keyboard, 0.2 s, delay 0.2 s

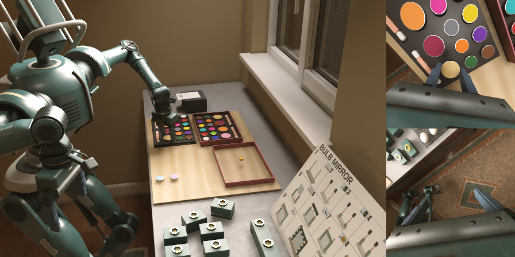R -294 559 681, 0 100 0, -21 0 -98, 110. L -136 839 1487, 7 99 10, 79 0 -62, 43. Base. Camera 878, -2 48 88, 100 3 0

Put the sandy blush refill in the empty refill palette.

L> z15
